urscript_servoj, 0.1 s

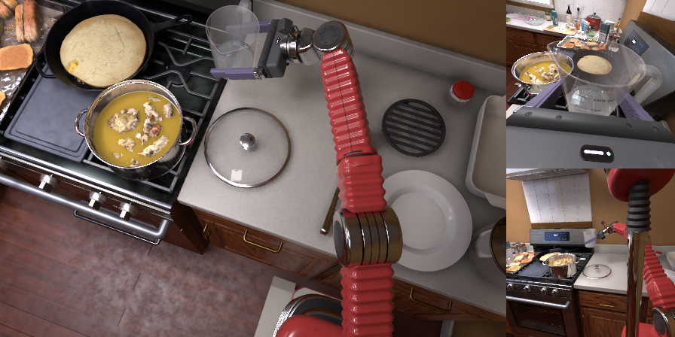R joints -25 49 45 65 70 96, 667 550 258, -6 90 -42, 100 7 0, 116. Camera 118 287 1123, 31 11 -94, 33 -94 0
servoj([-0.4281, 0.8491, 0.7838, 1.1299, 1.2201, 1.6698])
rq_move(24)

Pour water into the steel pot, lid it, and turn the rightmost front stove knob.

servoj([-0.3567, 0.8567, 0.7663, 1.1315, 1.2732, 1.6556])
rq_move(44)
